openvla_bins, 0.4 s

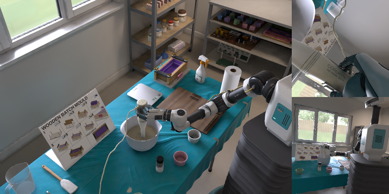R -21 63 1630, -64 -52 57, -77 42 -48, 47, tips 16 15 124, 24 76 125, 7 77 125, -10 43 56, -22 42 51. Base. Camera 1434, 0 -74 -67

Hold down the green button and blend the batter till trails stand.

128 128 128 128 128 128 85 128 128 128 128 128 128 128 128 128 128 128 128 128 128 128 128 128 128
